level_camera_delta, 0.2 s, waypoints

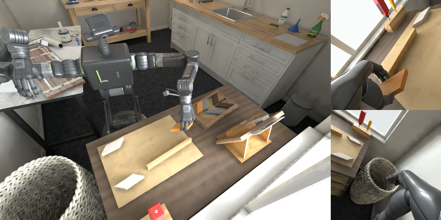R -578 480 570, 0 100 0, 26 0 -97, 96, tips 15 -12 123, 21 106 124, 4 106 125, -13 107 122, -28 104 102. L 111 694 530, 0 100 -1, -11 1 99, 33, tips 15 -22 124, 23 -70 126, 6 -70 125, -10 -43 56, -22 -42 51. Base. Camera 794, 2 73 68, 100 -3 0

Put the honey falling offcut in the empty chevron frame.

R500500500500500500500 L549499535500506500485t501483495i499509498m500508498r500500500l501501500 B500500500
